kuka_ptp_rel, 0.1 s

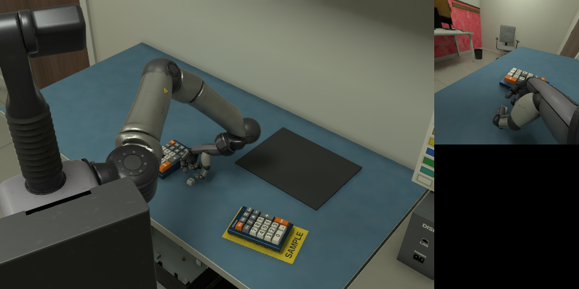R joints 109 31 -54 92 -105 98 59, 286 -386 827, -26 59 -76, 91 40 0, 10, tips 14 23 91, 15 55 91, 5 36 62, -8 34 56. Torso joints 721. Base. Camera -682 65 1787, 68 -38 -62, -48 -88 1

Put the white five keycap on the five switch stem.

PTP_REL {A1 1.17, A2 -1.09, A3 -0.91, A4 2.25, A5 1.48, A6 -1.83, A7 -2.97}
GRIP(8.6)
SET_thumb({thumb_x -0.1, thumb_y 1.8, thumb_z 0.1})
